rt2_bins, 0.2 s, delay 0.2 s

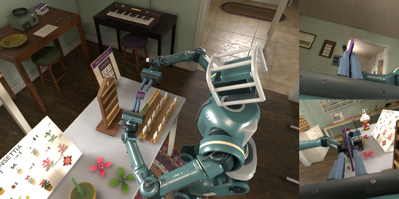R 463 -82 1074, 15 98 -14, 99 -16 -6, 20. L 473 -4 1073, -4 -73 68, -99 12 7, 3. Base. Camera 212 730 1893, 18 -66 -73, -97 -26 0

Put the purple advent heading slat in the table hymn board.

0 128 133 123 128 128 128 209 128 128 128 128 128 128 246 128 128 128
